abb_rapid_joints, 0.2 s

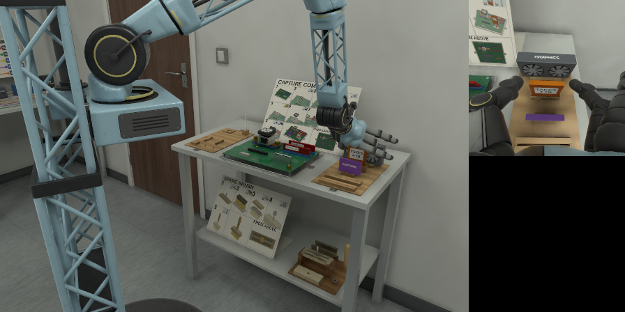R joints 16 59 10 108 -38 -39 91, 856 24 112, 74 36 -57, 44 -90 1, 85, tips 0 -56 176, 30 124 157, 0 53 178, -30 125 157. Torso joints 648. Base. Camera -48 -911 570, 37 85 -38, 91 -41 -2
MoveAbsJ [15.8,58.8,10.4,108.3,-38.4,-39.0,90.7], vmax, fine, tool0;
g_MoveTo 85.5;
Set_thumb [0.0,-55.9,176.1];
Set_index [30.3,124.4,157.1];
Set_middle [0.0,52.9,178.1];
Set_ring [-30.3,124.9,156.7];
Set_torso [647.5];
Set_base [0.0,0.0,0.0];

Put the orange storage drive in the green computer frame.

MoveAbsJ [15.5,60.5,10.3,106.9,-38.0,-39.3,90.2], vmax, fine, tool0;
Set_thumb [0.0,-55.5,176.1];
Set_index [30.3,124.7,157.6];
Set_middle [0.0,53.2,178.1];
Set_ring [-30.3,125.7,156.6];
